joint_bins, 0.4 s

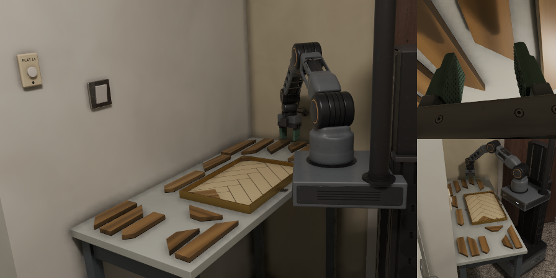R joints 74 55 76 0 49 50, 209 -534 62, 1 0 -100, -82 57 0, 58. Torso joints 533. Base. Camera 145 1382 602, 22 -94 -27, -98 -21 -7

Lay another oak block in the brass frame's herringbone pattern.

137 144 107 127 133 106 159 128 128 128 128
